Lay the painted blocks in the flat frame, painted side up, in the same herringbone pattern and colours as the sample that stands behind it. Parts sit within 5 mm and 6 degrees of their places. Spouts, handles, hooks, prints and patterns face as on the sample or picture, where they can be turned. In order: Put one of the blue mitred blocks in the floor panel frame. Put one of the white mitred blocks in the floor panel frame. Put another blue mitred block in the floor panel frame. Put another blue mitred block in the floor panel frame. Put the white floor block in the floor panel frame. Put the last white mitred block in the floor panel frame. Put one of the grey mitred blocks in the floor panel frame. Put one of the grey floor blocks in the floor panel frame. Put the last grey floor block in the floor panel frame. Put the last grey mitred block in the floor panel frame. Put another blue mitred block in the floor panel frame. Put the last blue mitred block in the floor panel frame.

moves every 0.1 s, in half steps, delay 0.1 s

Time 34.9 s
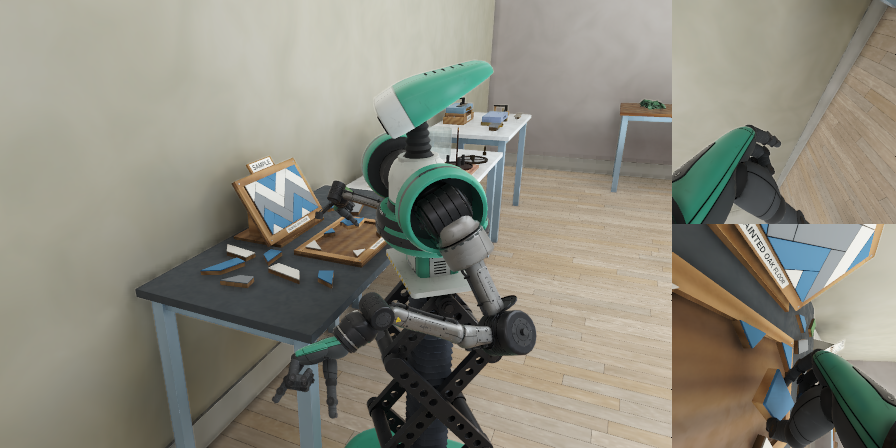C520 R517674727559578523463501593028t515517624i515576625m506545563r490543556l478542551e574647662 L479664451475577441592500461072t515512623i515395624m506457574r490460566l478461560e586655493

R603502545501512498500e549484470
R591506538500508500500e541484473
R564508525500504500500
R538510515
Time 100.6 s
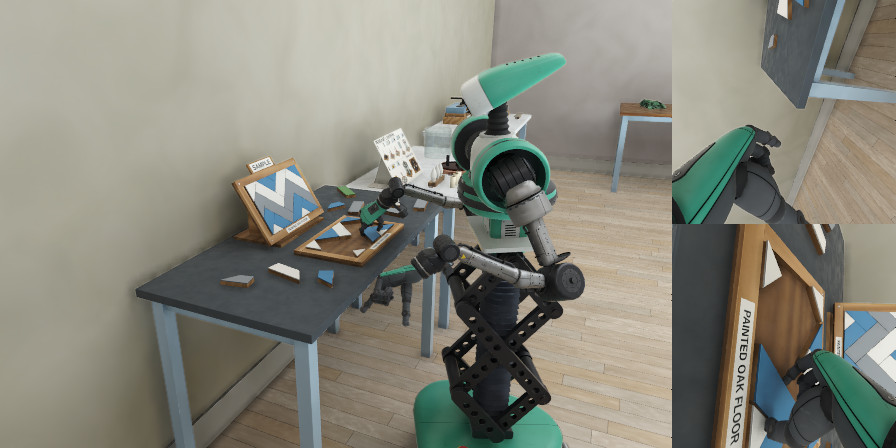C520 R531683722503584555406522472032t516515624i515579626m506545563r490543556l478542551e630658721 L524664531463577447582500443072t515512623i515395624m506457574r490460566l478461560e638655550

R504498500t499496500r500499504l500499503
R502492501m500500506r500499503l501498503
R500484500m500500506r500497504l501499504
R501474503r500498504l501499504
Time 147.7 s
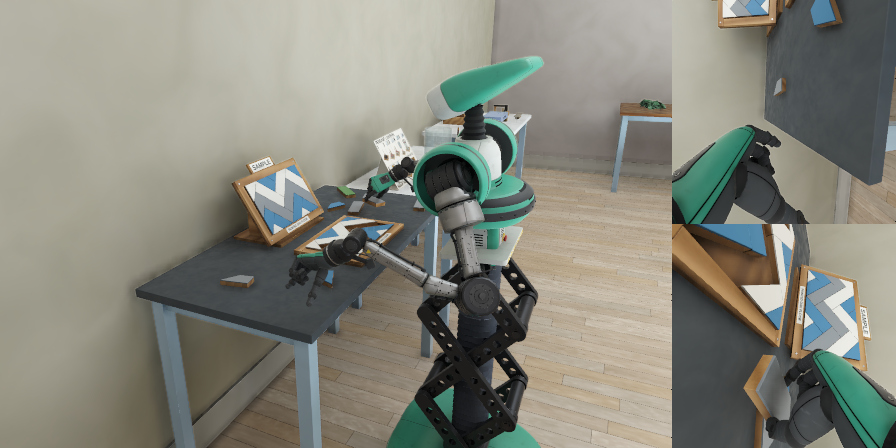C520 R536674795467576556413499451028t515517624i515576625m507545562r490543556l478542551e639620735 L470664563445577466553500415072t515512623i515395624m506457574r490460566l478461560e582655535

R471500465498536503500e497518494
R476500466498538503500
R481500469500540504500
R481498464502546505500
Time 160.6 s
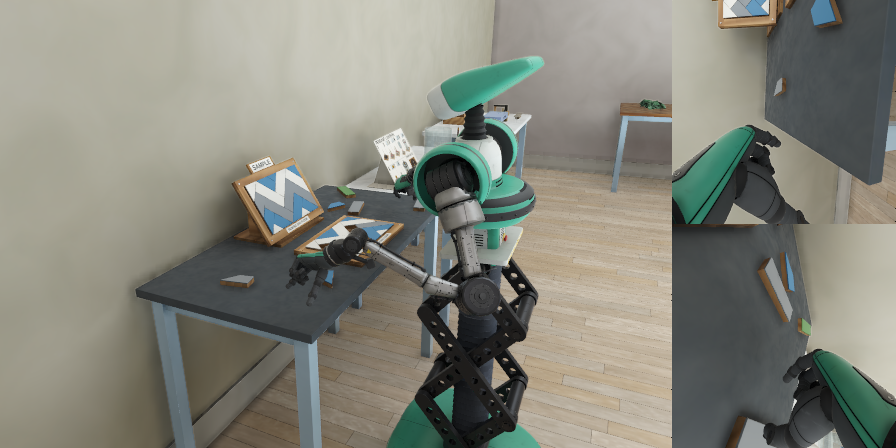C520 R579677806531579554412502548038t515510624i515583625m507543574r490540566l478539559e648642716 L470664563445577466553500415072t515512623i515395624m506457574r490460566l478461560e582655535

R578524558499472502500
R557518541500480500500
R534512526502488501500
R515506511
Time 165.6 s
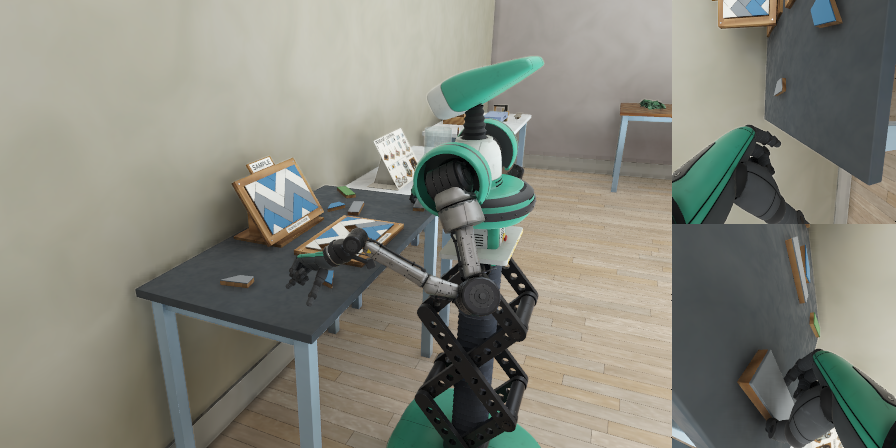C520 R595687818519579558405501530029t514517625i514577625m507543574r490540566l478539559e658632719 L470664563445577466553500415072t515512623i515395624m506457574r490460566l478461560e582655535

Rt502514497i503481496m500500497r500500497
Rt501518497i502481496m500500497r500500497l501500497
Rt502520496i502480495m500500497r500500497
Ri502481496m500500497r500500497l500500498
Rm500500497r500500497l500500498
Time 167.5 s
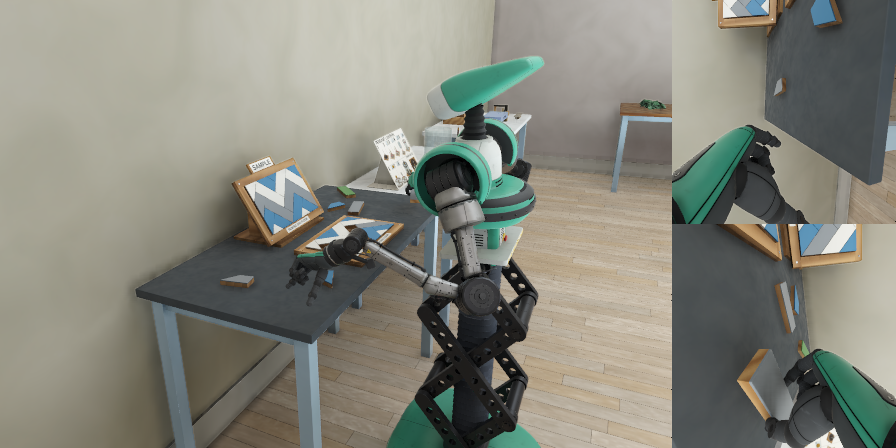C520 R583674805503579562400499506029t516517624i514575625m507545563r490543556l478541551e665627717 L470664563445577466553500415072t515512623i515395624m506457574r490460566l478461560e582655535

R423502405500468504500
R421502404500474504500
R418500405499478506500
R419500404497482505500t500519497
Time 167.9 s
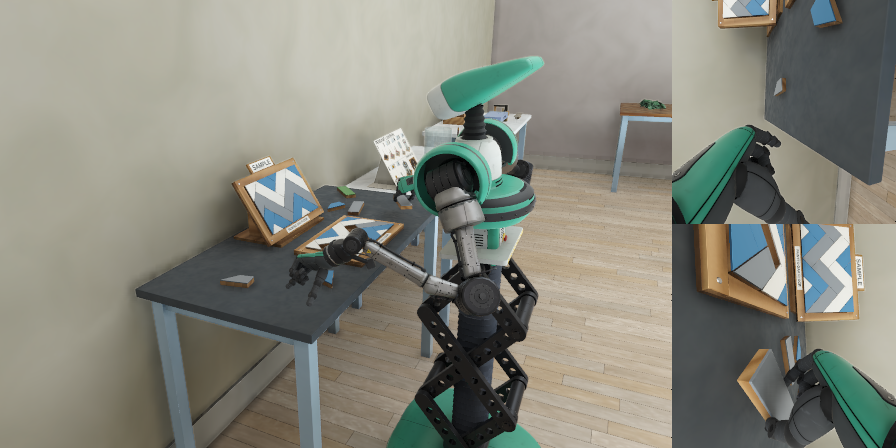C520 R566674784486578561402496483029t516517624i514575625m507545563r490543556l478541551e665629716 L470664563445577466553500415072t515512623i515395624m506457574r490460566l478461560e582655535

R421500404498486503500
R420500406498490503500
R420500406497492505500
R420500406499494506500e453556482
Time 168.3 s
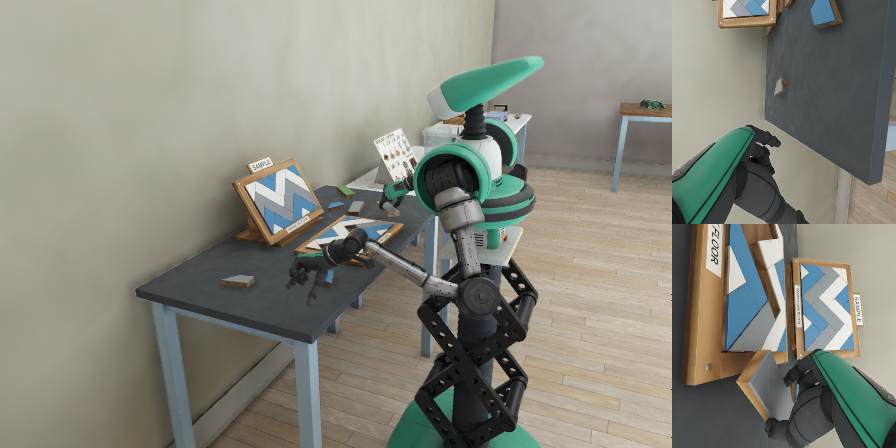C520 R550674766480578559403494475029t515516624i514575625m507545563r490543556l478541551e660634716 L470664563445577466553500415072t515512623i515395624m506457574r490460566l478461560e582655535

R420500406499496506500e444564473
R418498405e436562471
R420500406498498503500e431558468
R426506412498498503500
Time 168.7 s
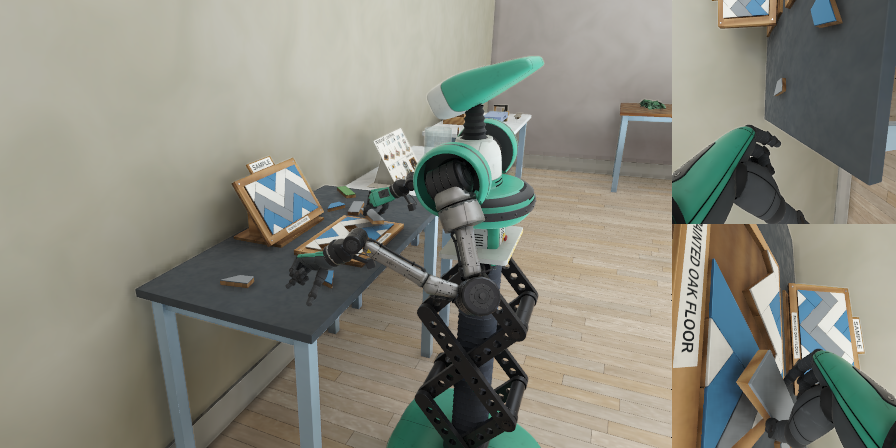C520 R529674743475578557405490472029t515516624i514574625m507545563r490543556l478541551e644650709 L470664563445577466553500415072t515512623i515395624m506457574r490460566l478461560e582655535

R436512422500498504500
R454512447500500504500
R472510468
R488506484
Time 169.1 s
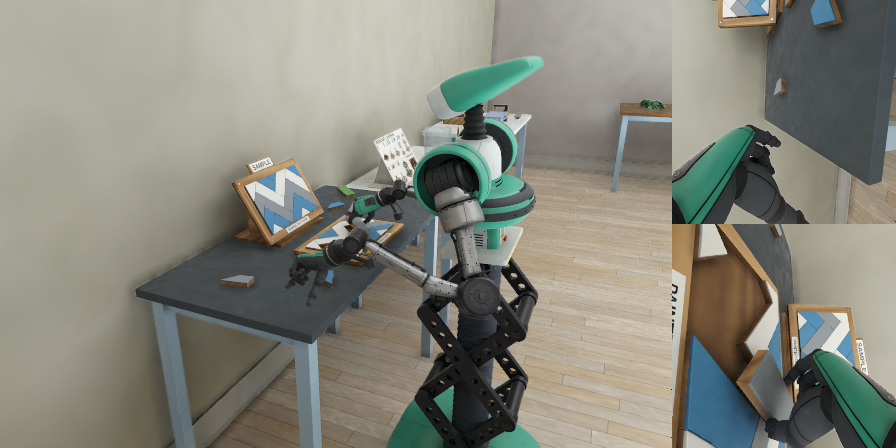C520 R518676729473578557405488471029t515516624i514574625m507545563r490543556l478541551e635656703 L470664563445577466553500415072t515512623i515395624m506457574r490460566l478461560e582655535

hold
R502502501
hold
hold
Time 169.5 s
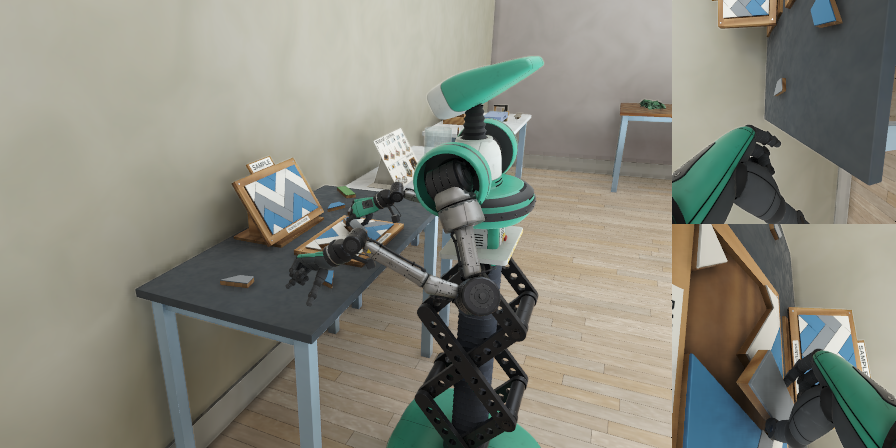C520 R516677727472578557405487471029t515516624i514574625m507545563r490543556l478541551e634657702 L470664563445577466553500415072t515512623i515395624m506457574r490460566l478461560e582655535

hold
hold
hold
R502498501
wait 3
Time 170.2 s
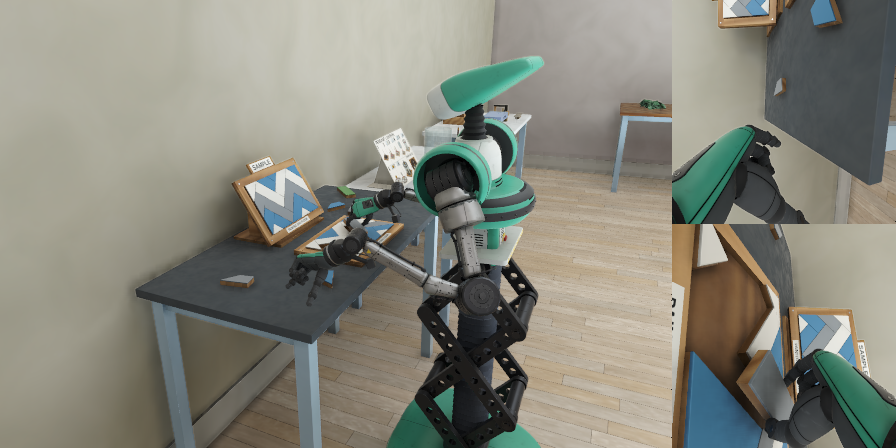C520 R516677727472578557405487471029t515516624i514574625m507545563r490543556l478541551e634657702 L470664563445577466553500415072t515512623i515395624m506457574r490460566l478461560e582655535

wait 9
Rt500520496
hold
hold
hold
hold
R501502498499498502500
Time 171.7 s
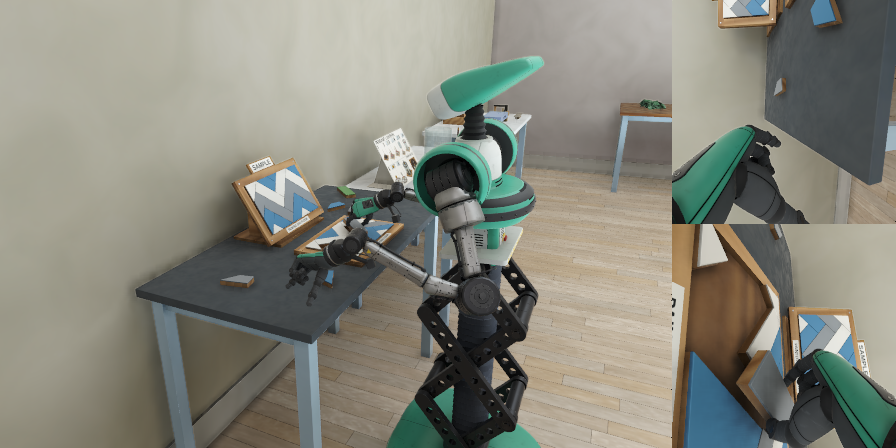C520 R516677727472578557405487471029t514516624i514575625m507545563r490543556l478541551e634657702 L470664563445577466553500415072t515512623i515395624m506457574r490460566l478461560e582655535

R501508498497496501500
R500512500
R500510500
R503506502
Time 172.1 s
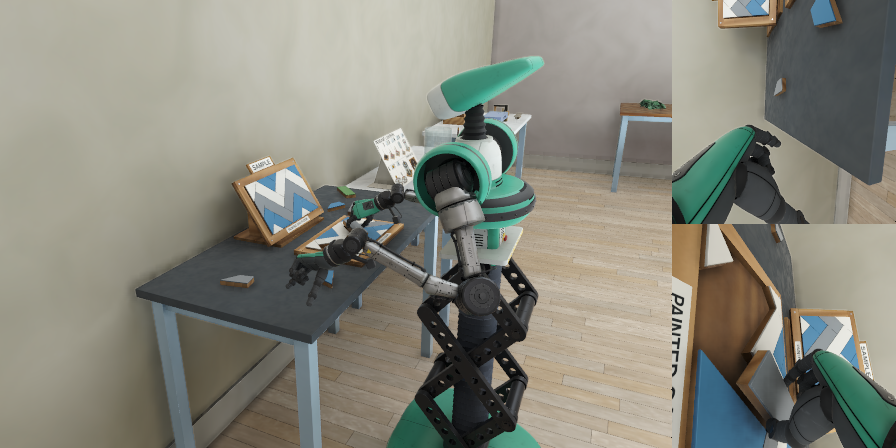C520 R516680727471578555406487470029t514516624i514575625m507545563r490543556l478541551e635656702 L470664563445577466553500415072t515512623i515395624m506457574r490460566l478461560e582655535

R506502506
R504500505502500497500
R500502500503500490500
R495502497506500485500
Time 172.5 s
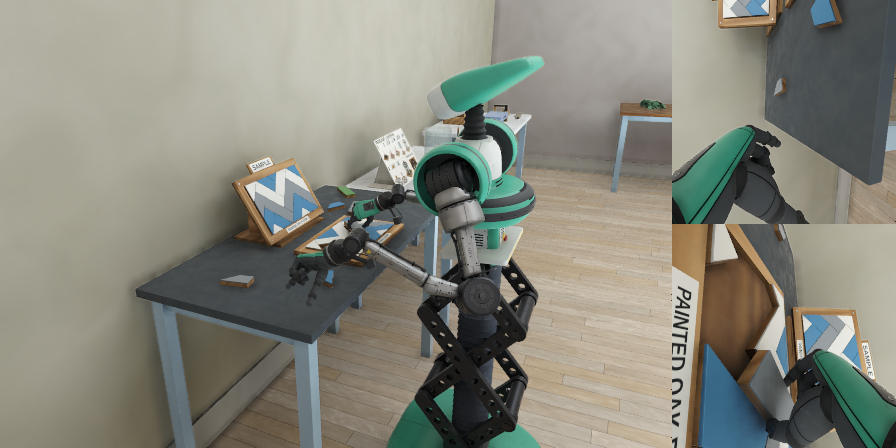C520 R517680728474579556405490470029t514516624i514575625m507545563r490543556l478541551e634656703 L470664563445577466553500415072t515512623i515395624m506457574r490460566l478461560e582655535

R492504498506500481500
R494504499503500486500
R497504498501500494500
hold
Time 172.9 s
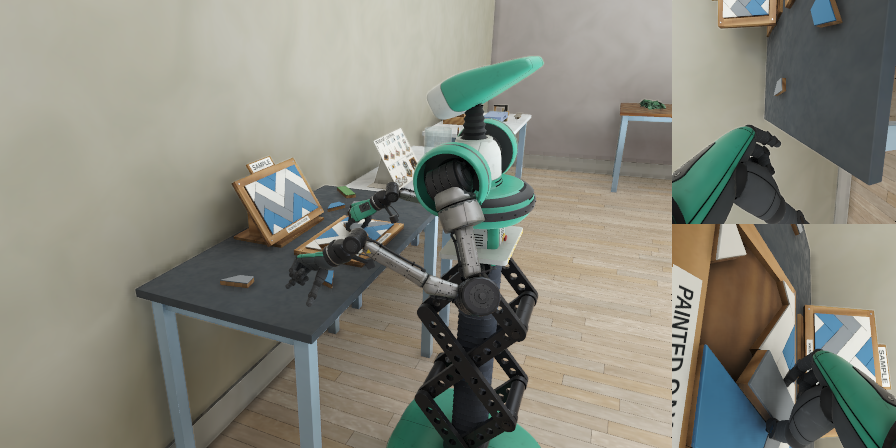C520 R516682728482579559405500470029t514516624i514575625m507545563r490543556l478541551e630656704 L470664563445577466553500415072t515512623i515395624m506457574r490460566l478461560e582655535

R500498500
hold
hold
hold
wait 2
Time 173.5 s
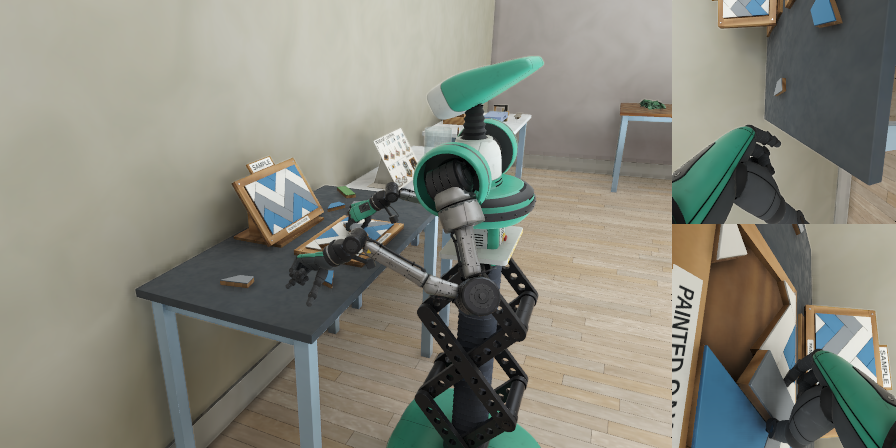C520 R516681728482579559405500470029t515516624i514575625m507545563r490543556l478541551e629656705 L470664563445577466553500415072t515512623i515395624m506457574r490460566l478461560e582655535

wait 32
Rt502520496
hold
hold
hold
R500500500t501518497i502482496
R500502500t500508499i501492499
Rt500499500i500501500
hold
R500496500t500499500i500502500
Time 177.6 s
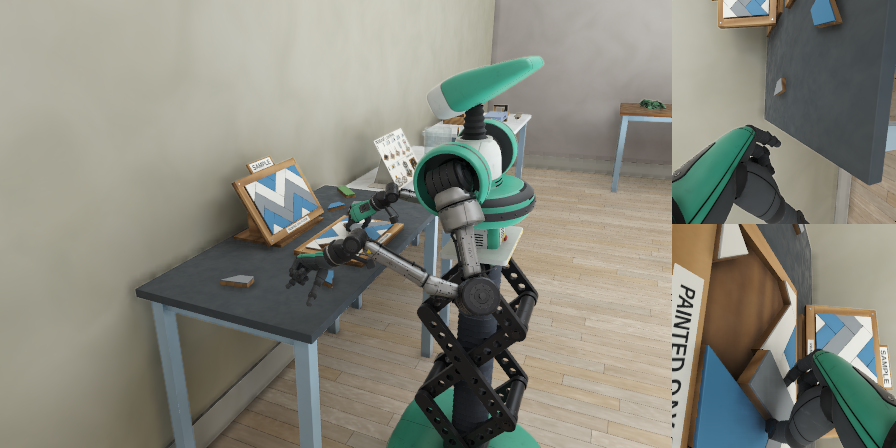C520 R516682728481579559405500470030t515515624i514576626m507545563r490543556l478541551e630656704 L470664563445577466553500415072t515512623i515395624m506457574r490460566l478461560e582655535

R500492500t500498500i500502500
R500484500t500493500i500508500m500499505r500498504l500500503
R501476503t500495500m500500506r500499503l500499503
R502472517500504500500i501504500m500500506r500498507l501498506
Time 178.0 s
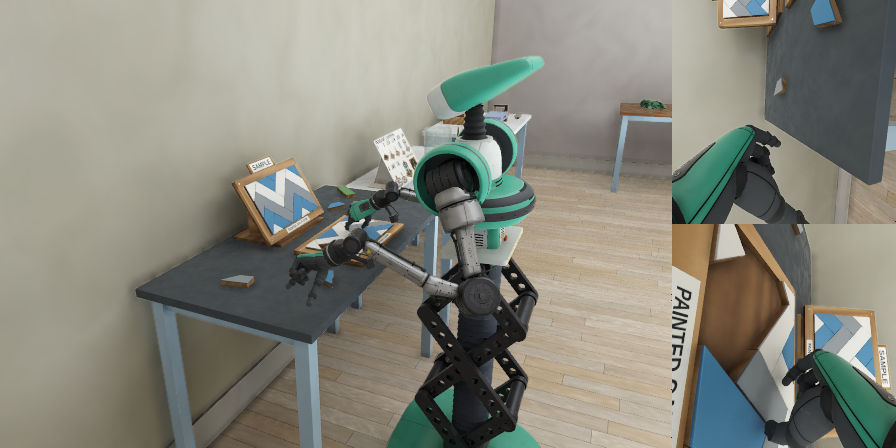C520 R516680728481579559405500470035t515512624i514579626m507545564r490542557l478541551e629656705 L470664563445577466553500415072t515512623i515395624m506457574r490460566l478461560e582655535

R502474538500508500500m500500505r500500504l500499503
R503484568502512501500m500499505r500500504
R501494595503516499500t500501500r500500502l500500502
R501500611503520499500t500501500r500500502
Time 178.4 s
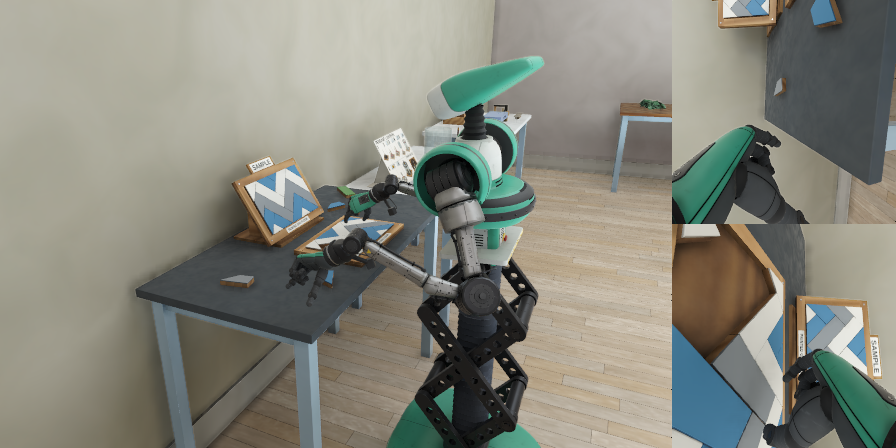C520 R517675739485578560403500476040t515509624i515583626m507544573r490541563l478540556e627654709 L470664563445577466553500415072t515512623i515395624m506457574r490460566l478461560e582655535

R502498618502522501500e477490517
R504498619502522501500r500499501l501500501
R504500619504524500500r500499501l501500501
R504500622504524500500r500499501
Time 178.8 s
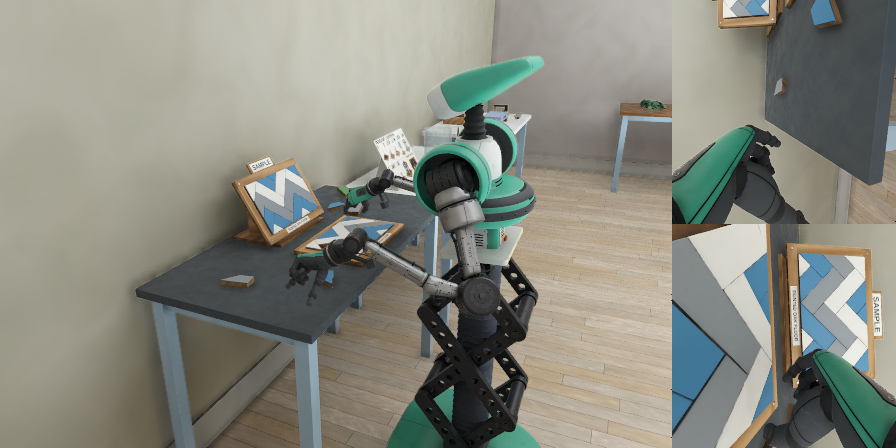C520 R517675761494578562400500490039t515510624i515583626m507544574r490541565l478540558e623652713 L470664563445577466553500415072t515512623i515395624m506457574r490460566l478461560e582655535

R504500619504522500500l500500501
R503508621504522500500
R504518619503522499500
R504524610503520499500
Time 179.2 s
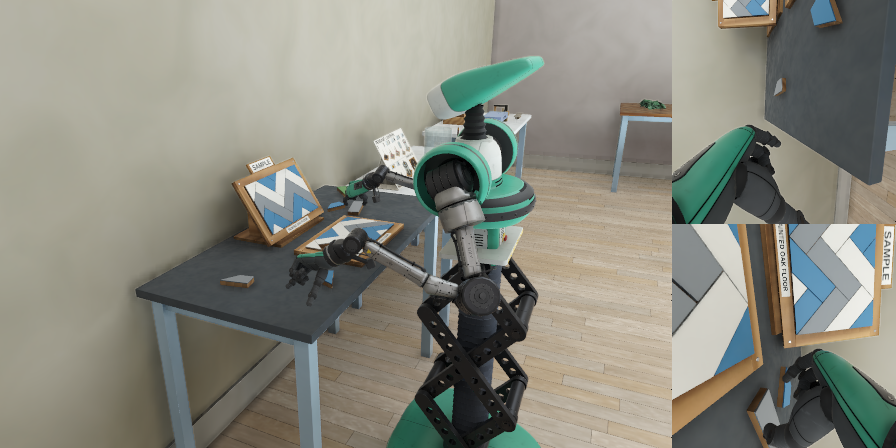C520 R519676788506576564400501508039t515510624i515583626m507544574r490540566l479539559e613647718 L470664563445577466553500415072t515512623i515395624m506457574r490460566l478461560e582655535

R502524598504518500500
R500518569504514500500
R501512539502508501500
R499506518
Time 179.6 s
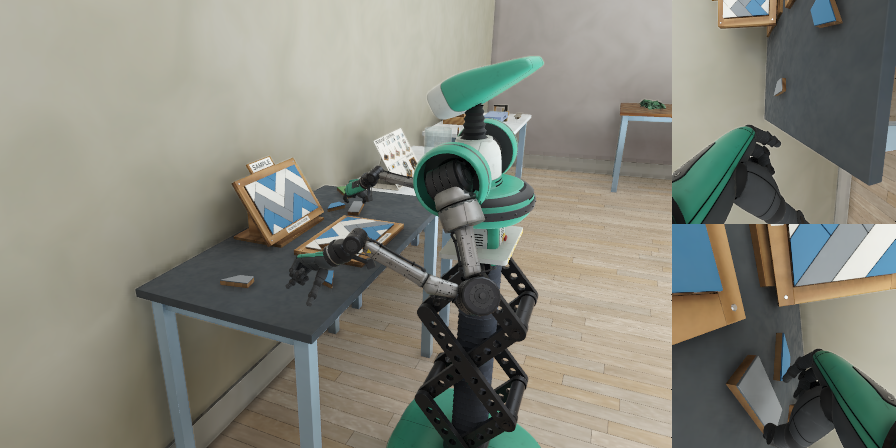C520 R520681810515576564402501522039t515510624i515583626m507544574r490540566l479539559e600639722 L470664563445577466553500415072t515512623i515395624m506457574r490460566l478461560e582655535

R500502504
R500502500
hold
hold
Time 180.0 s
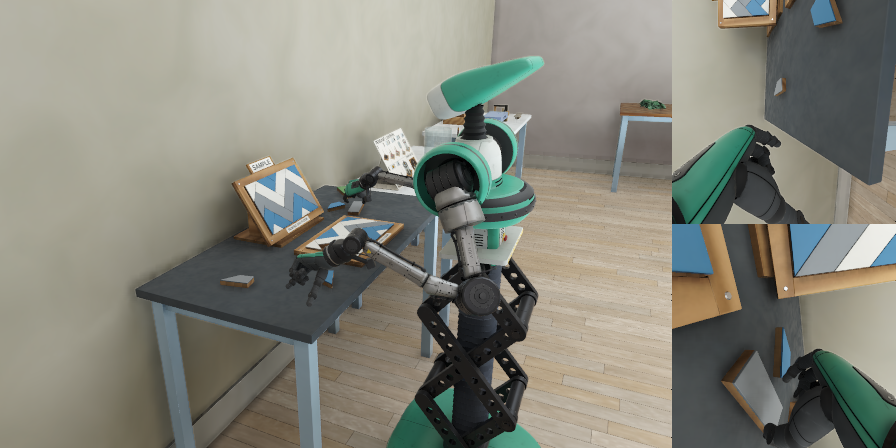C520 R520682811515575564403501523039t515510624i515583626m507544574r490540566l479539559e600638722 L470664563445577466553500415072t515512623i515395624m506457574r490460566l478461560e582655535

hold
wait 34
R500502500
R503516499501500498500
R503530499t500502500i500498500
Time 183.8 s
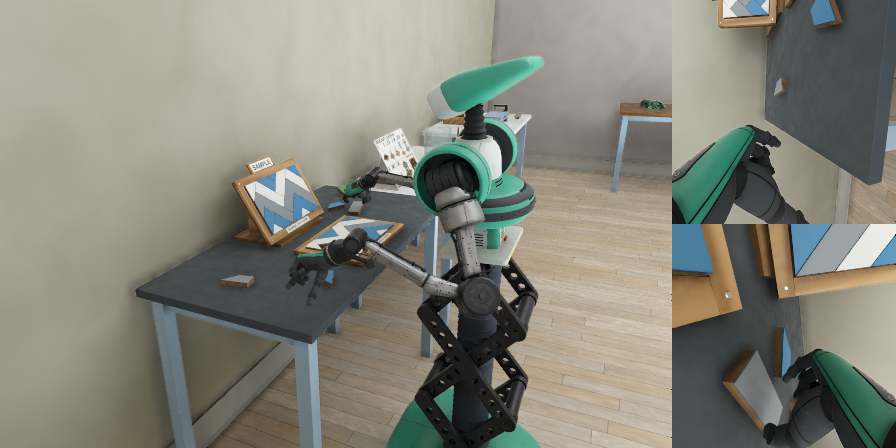C520 R520682811515575564403501523039t515510624i515583626m507544574r490540566l479539559e599639722 L470664563445577466553500415072t515512623i515395624m506457574r490460566l478461560e582655535

R500528500t500508500i500492500
R500516500t500511500i500488500
Rt500511500i500489500
R500502500t500501500i500498500
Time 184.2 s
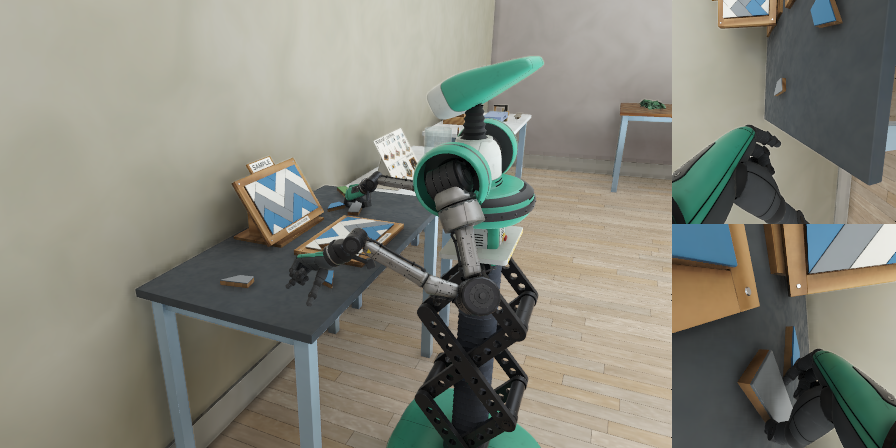C520 R520687811516575564403501523029t515516625i515577626m507544574r490540566l479539559e599639721 L470664563445577466553500415072t515512623i515395624m506457574r490460566l478461560e582655535

Rt501508499i501491498m500500498r500501498l500500498
Rt502516497i502484496m500500497r500500497
Rt502517497i502483497m500500497r500500497l501500497
Rt502520496i502481496m500500497r500500497
Rm500500497r500500497l501501498
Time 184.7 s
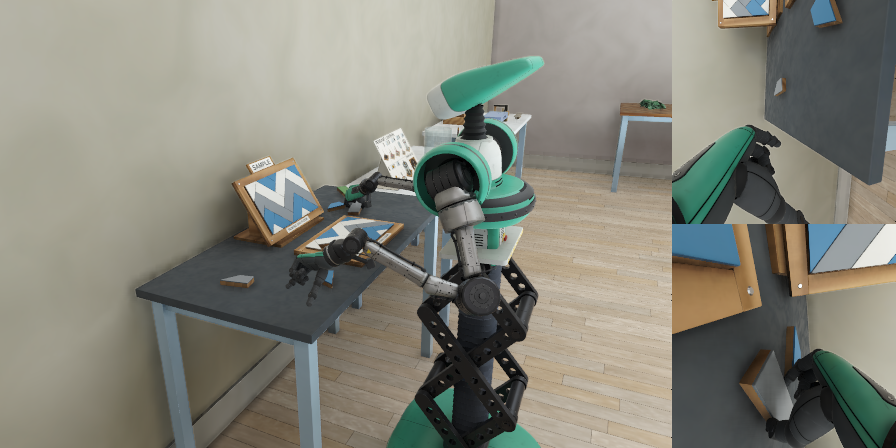C520 R520687811516575564403501523028t514517624i515575625m507544571r490540563l479540557e598639721 L470664563445577466553500415072t515512623i515395624m506457574r490460566l478461560e582655535

Ri502480496m500500497r500500497l500500498
Rm500500497r500500497l500500498
hold
Rm500500497r500501497l500501498
R500498500
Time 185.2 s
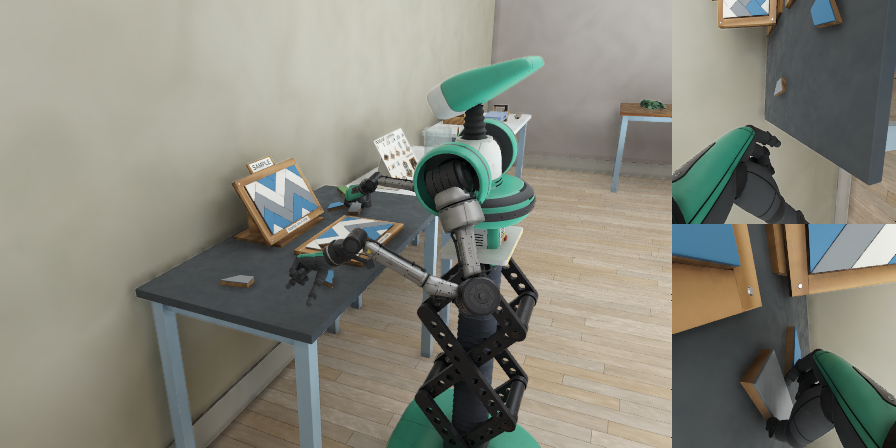C520 R520687811516575564403501522028t515517624i514576625m507544566r490540559l479540554e598639721 L470664563445577466553500415072t515512623i515395624m506457574r490460566l478461560e582655535

R500488500
R501476498m500501498r499501499l500501498
R501460494500498500500
R501450487500492500500
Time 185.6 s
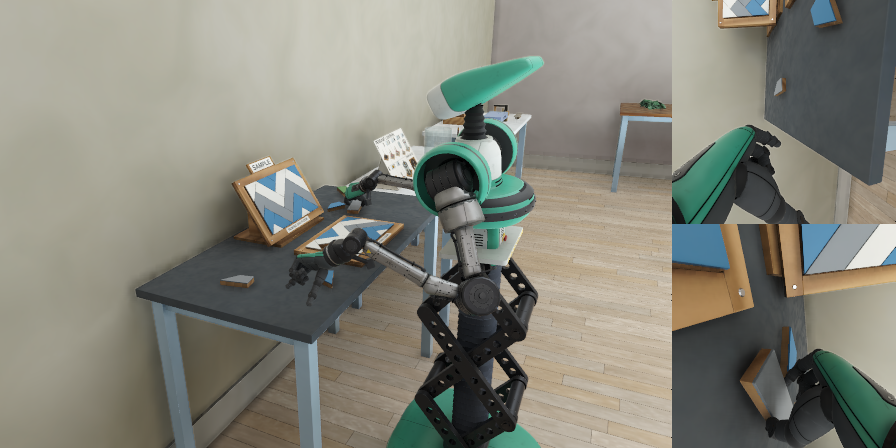C520 R520683810515575564402501522028t515517624i514575625m507545563r490542557l478542551e600639722 L470664563445577466553500415072t515512623i515395624m506457574r490460566l478461560e582655535

R499448465500480500500r500502499
R500454440500468500500
R499472417500456500500
R500490403500448500500
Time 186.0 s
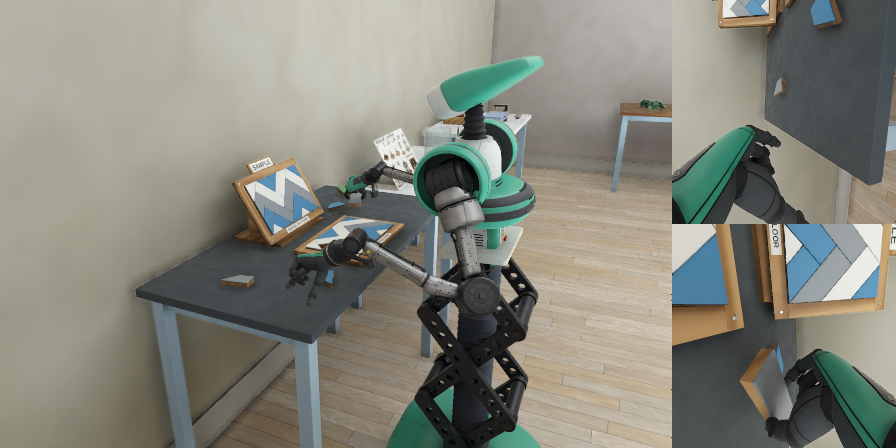C520 R519674799501575567400501500028t515517624i514576625m507545563r490543556l478542551e613642723 L470664563445577466553500415072t515512623i515395624m506457574r490460566l478461560e582655535

R498500398500444500500
R496502397498444499500e561498502
R495502399498444499500e549494503
R497500400497444501500e541490505
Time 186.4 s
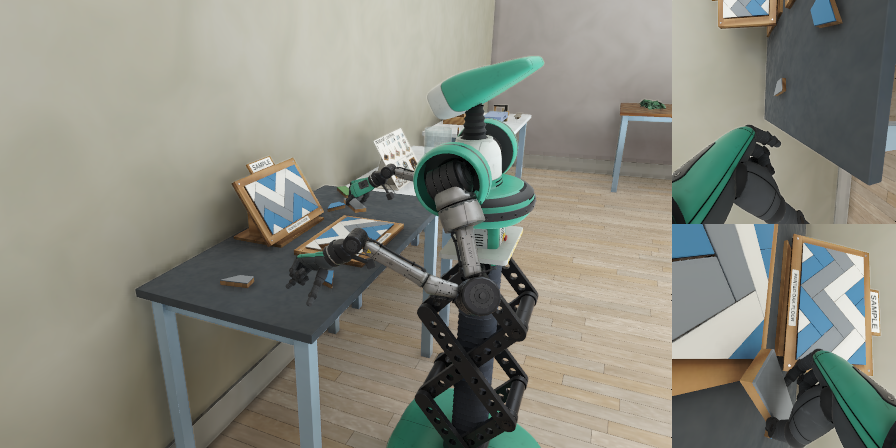C520 R518674779477575562407501464028t515517624i514575625m507545563r490543556l478542551e624642723 L470664563445577466553500415072t515512623i515395624m506457574r490460566l478461560e582655535

R497500400497444501500
R498502402498444499500t500519496i503480496
R496502401500442500500
R496500401500442500500
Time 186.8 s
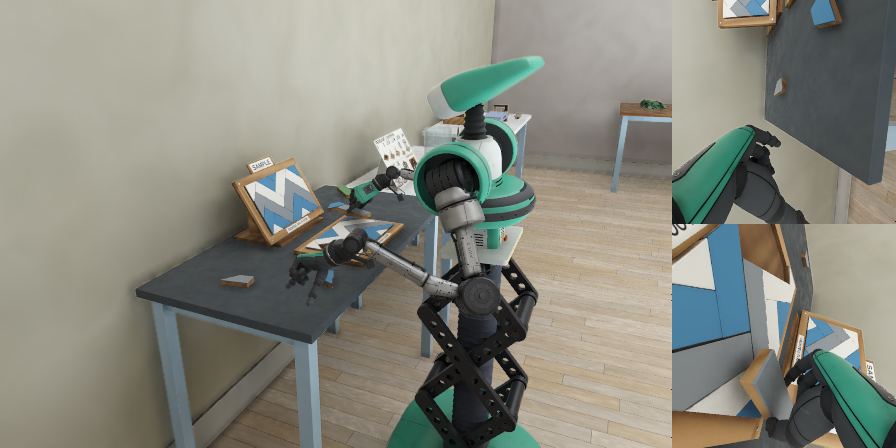C520 R516674754451575545434501425028t515517624i515575625m507545563r490543556l478542551e632640724 L470664563445577466553500415072t515512623i515395624m506457574r490460566l478461560e582655535

R495500403498444499500
R494500405497444501500
R493500402497444501500
R493500402498444499500
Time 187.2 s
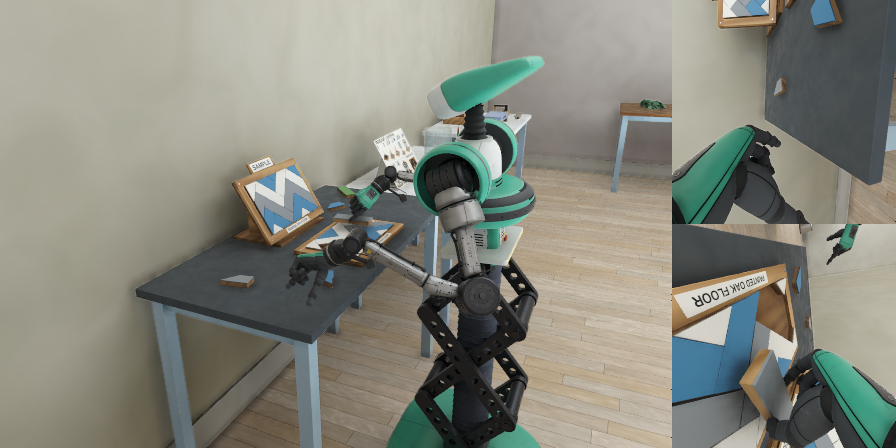C520 R515674735438575524465501406028t514517624i515575625m507545563r490543556l478542551e630640724 L470664563445577466553500415072t515512623i515395624m506457574r490460566l478461560e582655535

R491500403498442499500
R490502405498442499500
R491510410500448500500
R493516420500454500500
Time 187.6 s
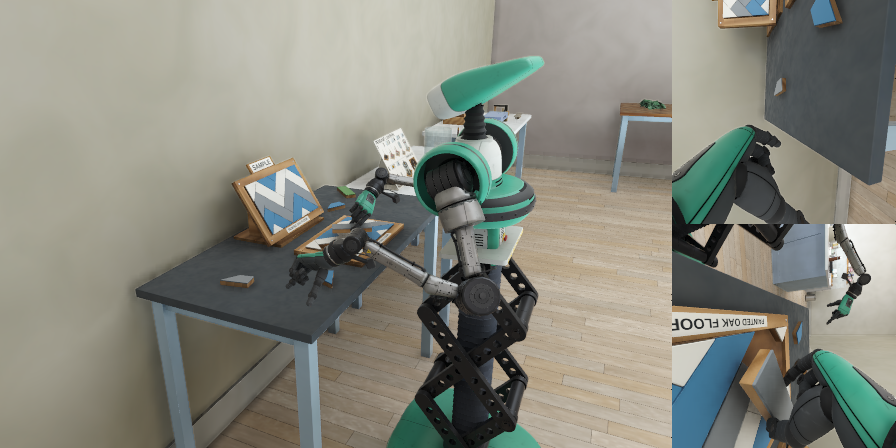C520 R513675710434575493511501401028t514517624i515575625m507545563r490543556l478542551e619643723 L470664563445577466553500415072t515512623i515395624m506457574r490460566l478461560e582655535

R494516441498466499500
R496512463498478499500
R498508483
R500502496500498500500
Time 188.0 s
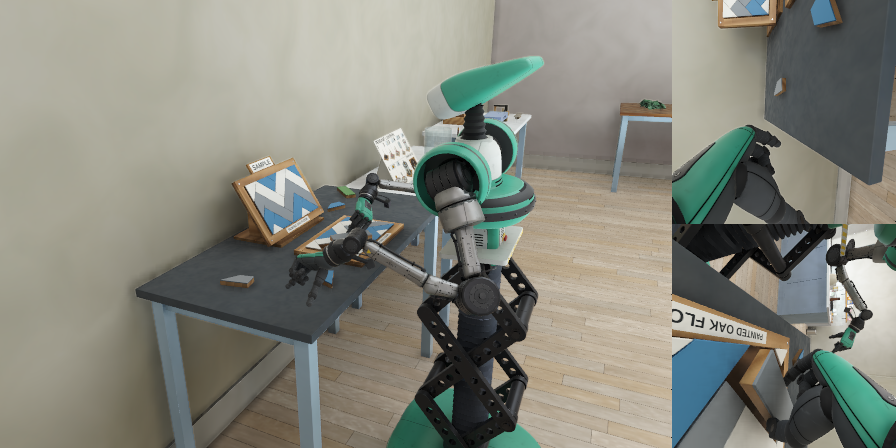C520 R512678700437575481529500404028t514517624i515575625m507545563r490543556l478542551e614644721 L470664563445577466553500415072t515512623i515395624m506457574r490460566l478461560e582655535

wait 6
Rt502519497
hold
hold
hold
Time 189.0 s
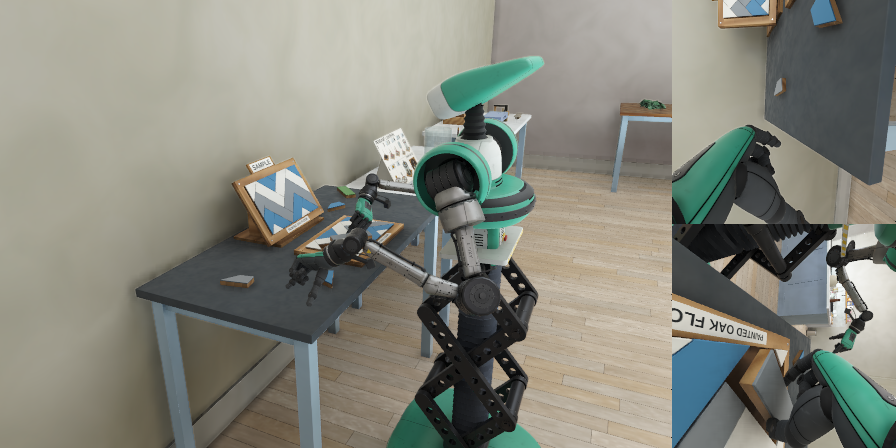C520 R512678700437575481529500404028t515517624i515575625m507545563r490543556l478542551e613644721 L470664563445577466553500415072t515512623i515395624m506457574r490460566l478461560e582655535

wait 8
R502506501
R503514502
R503518502
R502516501
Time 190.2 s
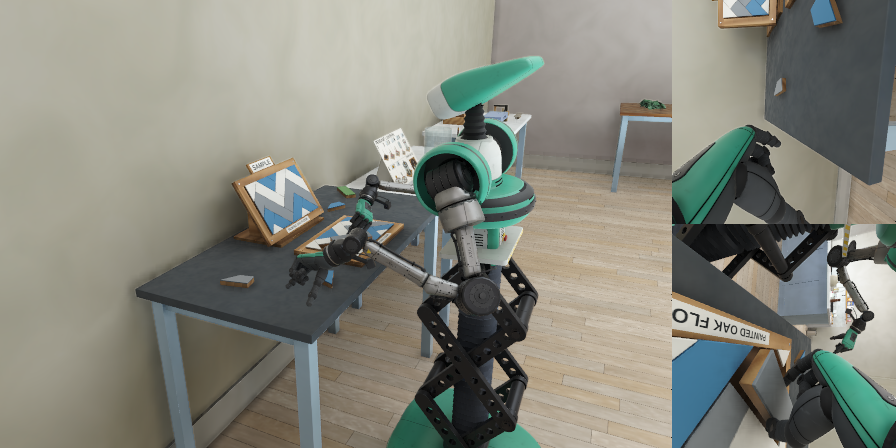C520 R512679701437575481529500404028t515517624i515575625m507545563r490543556l478542551e614644720 L470664563445577466553500415072t515512623i515395624m506457574r490460566l478461560e582655535

R502514497510498503500
R501512494521500507500
R503506495526500510500
R505502496525500509500
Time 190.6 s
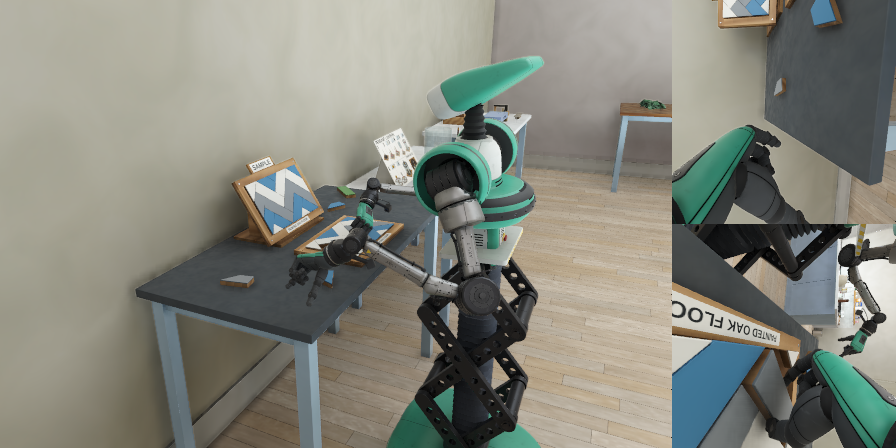C520 R512683700435575486529508405028t515517624i515575625m507545563r490543556l478542551e615645720 L470664563445577466553500415072t515512623i515395624m506457574r490460566l478461560e582655535

R504500498516500504500
hold
hold
hold
